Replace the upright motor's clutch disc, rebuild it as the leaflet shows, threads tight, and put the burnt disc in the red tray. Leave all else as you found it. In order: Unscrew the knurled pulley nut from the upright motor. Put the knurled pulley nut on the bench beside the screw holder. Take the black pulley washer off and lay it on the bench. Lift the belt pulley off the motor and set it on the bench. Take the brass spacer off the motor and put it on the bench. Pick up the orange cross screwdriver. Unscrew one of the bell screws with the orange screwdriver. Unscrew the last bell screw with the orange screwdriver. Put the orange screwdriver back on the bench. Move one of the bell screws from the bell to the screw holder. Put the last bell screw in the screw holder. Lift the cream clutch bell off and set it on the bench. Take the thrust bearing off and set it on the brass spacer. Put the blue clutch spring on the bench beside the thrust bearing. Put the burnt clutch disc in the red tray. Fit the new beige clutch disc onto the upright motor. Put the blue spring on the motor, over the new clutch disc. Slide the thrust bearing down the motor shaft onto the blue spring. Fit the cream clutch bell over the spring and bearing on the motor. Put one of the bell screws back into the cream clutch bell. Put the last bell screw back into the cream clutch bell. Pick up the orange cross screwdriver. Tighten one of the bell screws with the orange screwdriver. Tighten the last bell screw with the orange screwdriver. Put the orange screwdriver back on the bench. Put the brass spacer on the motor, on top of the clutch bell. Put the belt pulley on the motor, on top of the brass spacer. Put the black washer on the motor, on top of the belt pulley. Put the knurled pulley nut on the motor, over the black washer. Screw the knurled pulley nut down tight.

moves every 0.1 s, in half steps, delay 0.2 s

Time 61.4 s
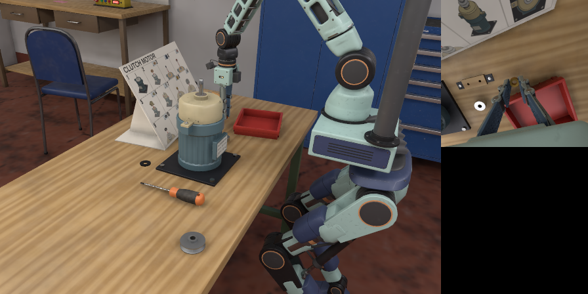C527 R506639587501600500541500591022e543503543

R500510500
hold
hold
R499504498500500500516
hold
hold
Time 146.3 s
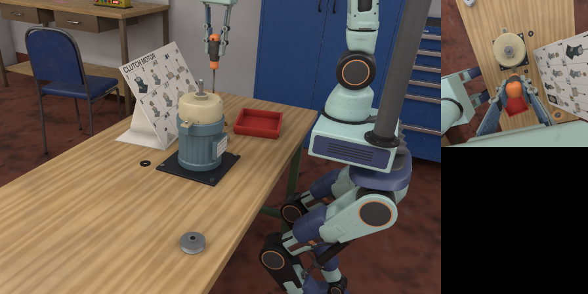C527 R496563531496600497413498549030e585481521

R500502500500614500500
R501500497502614499500
R501498497500614500500
R500500500500616500500
R500500500500614500500
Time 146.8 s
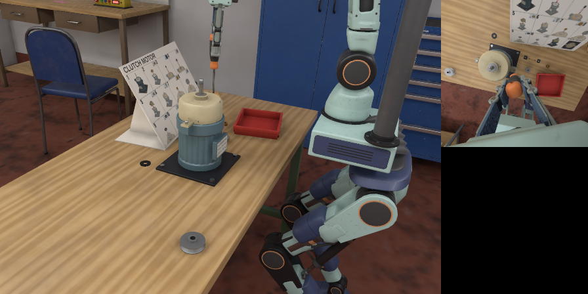C527 R496563531495600502501498600030e585481521

R499500498500614500500
R500500500500614500500
R498500501500614500500
R498500501500614500500
R500500500500614500500
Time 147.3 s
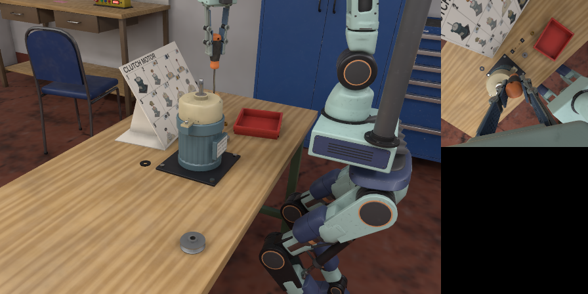C527 R496563530499600505589498546030e583482521

R500500500500614500500
R498500501500612500500
R498502501500604500500
R500510500500566500500
R500518500500516500500
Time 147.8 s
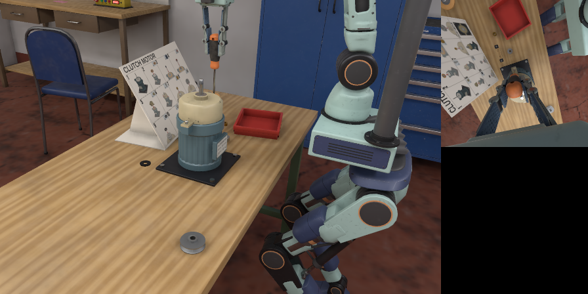C527 R495563531504600503583498444030e579482521

R500514500500456500500
R501508497500410500500
R502508499500392500500
R502508499500386500500
R501508502499384498500
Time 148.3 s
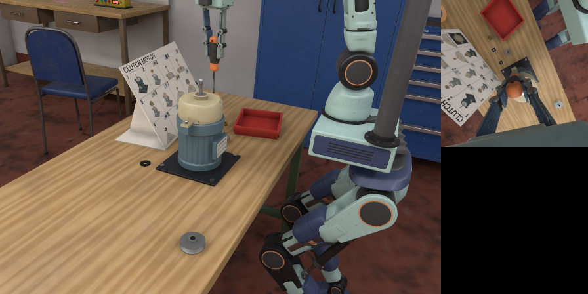C527 R495564530503600503585499447030e579482521

R500508500500384500500
R500508500500386500500
R500508500500384500500
R500508500500384500500
R501508502500382500500
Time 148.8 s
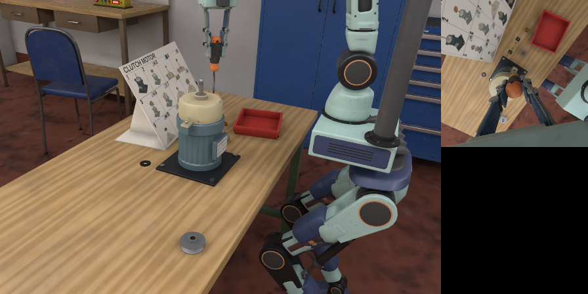C527 R496564530498600505588499548030e583482521

R501508502500384500500
R500508500500384500500
R500508500502384499500
R498508501502384499500
R498510501500386500500
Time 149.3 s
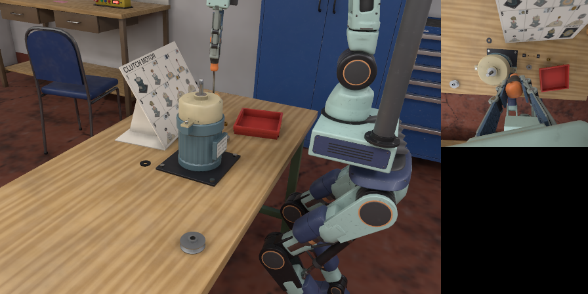C527 R496564531495600501500499600030e585481521

R498510501500386500500
R498510501500384500500
R498510501500384500500
R500510500500384500500
R500510500500384500500
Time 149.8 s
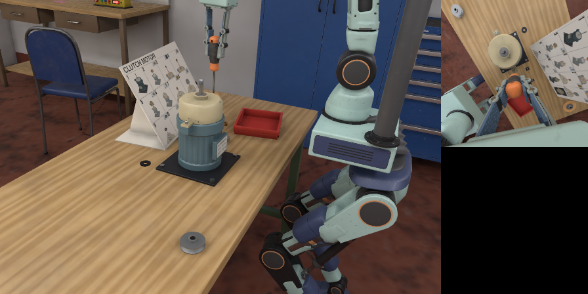C527 R496564531497600497413499549030e584482522

R500510500500384500500
R500510500500386500500
R500508500500386500500
R499508498500392500500
R498508501500432500500
